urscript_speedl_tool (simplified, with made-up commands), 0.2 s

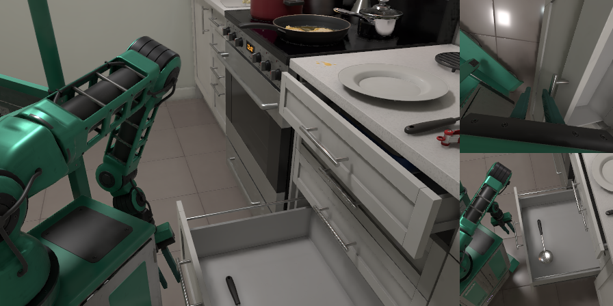R -170 901 786, 36 92 -17, 92 -31 25, 31. Camera 1108, 0 51 86, 100 0 0

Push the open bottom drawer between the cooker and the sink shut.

speedl(in_tool([0.015, 0.131, 0.045, -0.07, 0.10, 0.01]), a=5)
rq_move(192)
